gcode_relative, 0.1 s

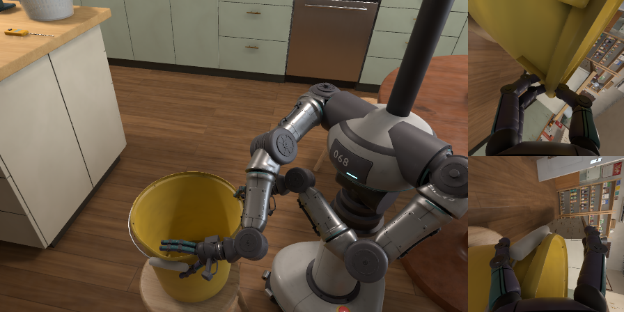R 535 -69 710, 79 -51 -32, 21 -27 94, 83, tips 0 -50 96, 8 49 97, -8 49 97. L 308 -158 702, 60 -61 -52, 57 -12 81, 5, tips 0 10 95, 8 -10 96, -8 -3 95. Camera 668 345 1327, -44 -65 -62, -83 55 2

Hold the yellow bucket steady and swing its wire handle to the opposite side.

T1 G91 G1 X-0.1 Y0.0 Z4.9 A2.5 B0.2 C-0.5 S80.9
T1 M100 (thumb) 0.0 4.0 2.0
T1 M100 (index) 0.0 -4.4 0.9
T1 M100 (middle) 0.0 -4.4 0.9
T2 G91 G1 X0.0 Y0.0 Z0.0 A0.0 B0.0 C0.0 S0.0
T2 M100 (index) 0.0 0.7 -1.0
